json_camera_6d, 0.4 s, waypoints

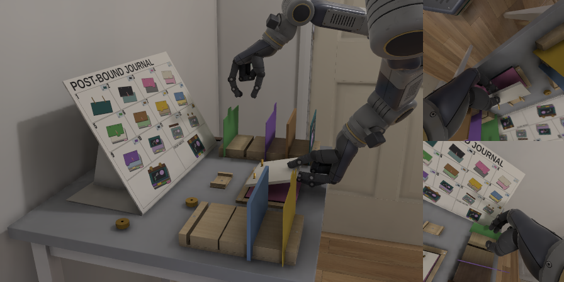R 90 -126 1045, -4 98 20, -90 -12 42, 26, tips 15 26 124, 23 68 125, 6 67 125, -10 40 66, -21 39 59. L 182 63 875, -91 13 38, -27 -90 -33, 5, tips 14 -35 125, 24 -52 126, 7 -57 125, -10 -43 56, -22 -42 51. Base. Camera 414, -3 -94 -34
{"right": {"position": [0.090, -0.126, 1.045], "rotation": [-0.437, 0.167, -0.884, -0.899, -0.124, 0.421], "gripper": 0.026, "thumb": [0.015, 0.026, 0.124], "index": [0.023, 0.068, 0.125], "middle": [0.006, 0.067, 0.125], "ring": [-0.010, 0.040, 0.066], "little": [-0.021, 0.039, 0.059]}, "left": {"position": [0.182, 0.063, 0.875], "rotation": [-0.299, 0.409, -0.862, -0.272, -0.903, -0.333], "gripper": 0.005, "thumb": [0.014, -0.035, 0.125], "index": [0.024, -0.052, 0.126], "middle": [0.007, -0.057, 0.125], "ring": [-0.010, -0.043, 0.056], "little": [-0.022, -0.042, 0.051]}, "base": [0.000, 0.000, 0.000]}

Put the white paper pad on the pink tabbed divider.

{"right": {"position": [0.052, -0.124, 1.080], "rotation": [-0.314, 0.334, -0.889, -0.949, -0.079, 0.305], "gripper": 0.026, "thumb": [0.015, 0.026, 0.124], "index": [0.023, 0.068, 0.125], "middle": [0.006, 0.067, 0.125], "ring": [-0.010, 0.040, 0.066], "little": [-0.022, 0.040, 0.059]}, "left": {"position": [0.183, 0.065, 0.876], "rotation": [-0.311, 0.336, -0.889, -0.431, -0.884, -0.183], "gripper": 0.018, "thumb": [0.015, -0.032, 0.124], "index": [0.024, -0.068, 0.124], "middle": [0.007, -0.061, 0.125], "ring": [-0.010, -0.041, 0.062], "little": [-0.021, -0.040, 0.057]}, "base": [0.000, 0.000, 0.000]}
